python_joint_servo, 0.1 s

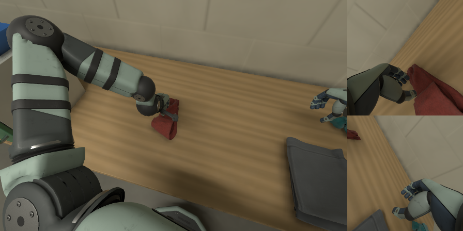R joints 147 29 16 97 12 -21 -45, 575 -236 253, -1 0 -100, 90 43 -1, 36, tips 13 15 104, 18 63 106, 3 63 105, -11 64 102. L joints 125 41 35 127 48 38 -5, 482 248 100, 9 2 -100, -97 -21 -9, 28, tips 12 -19 105, 17 -59 105, 3 -60 105, -10 -60 102. Torso joints 728. Base. Head 26 54. Camera 120 32 651, 52 25 -82, 43 -90 0
right.servo_j([2.567, 0.506, 0.277, 1.691, 0.218, -0.358, -0.782])
right.gripper.move(0.036)
right.move_thumb(0.013, 0.015, 0.104)
right.move_index(0.018, 0.063, 0.106)
right.move_middle(0.003, 0.063, 0.105)
right.move_ring(-0.011, 0.064, 0.102)
left.servo_j([2.186, 0.724, 0.608, 2.211, 0.837, 0.661, -0.088])
left.gripper.move(0.028)
left.move_thumb(0.012, -0.019, 0.105)
left.move_index(0.017, -0.059, 0.105)
left.move_middle(0.003, -0.060, 0.105)
left.move_ring(-0.010, -0.060, 0.102)
torso.move(0.728)
base.move(0.000, 0.000, 0.000)
head.move(0.450, 0.951)

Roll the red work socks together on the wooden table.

right.move_index(0.018, 0.063, 0.105)
right.move_ring(-0.010, 0.064, 0.102)
left.servo_j([2.178, 0.731, 0.600, 2.231, 0.821, 0.692, -0.105])
left.gripper.move(0.027)
left.move_thumb(0.013, -0.020, 0.105)
left.move_index(0.017, -0.060, 0.105)
left.move_middle(0.004, -0.059, 0.105)
